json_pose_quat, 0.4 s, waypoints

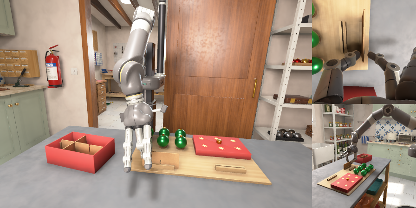R 703 261 68, 8 27 -96, 99 6 10, 19, tips 0 -22 176, 30 125 157, 0 20 178, -30 124 157. Camera 1202 390 370, -95 -20 -24, -21 98 3
{"arm": {"position": [0.703, 0.261, 0.068], "rotation": [0.060, -0.674, -0.725, -0.128], "gripper": 0.019, "thumb": [0.000, -0.022, 0.176], "index": [0.030, 0.125, 0.157], "middle": [0.000, 0.020, 0.178], "ring": [-0.030, 0.124, 0.157]}}

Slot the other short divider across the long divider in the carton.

{"arm": {"gripper": 0.001, "thumb": [0.000, -0.014, 0.176], "middle": [0.000, 0.010, 0.178], "ring": [-0.030, 0.124, 0.158]}}
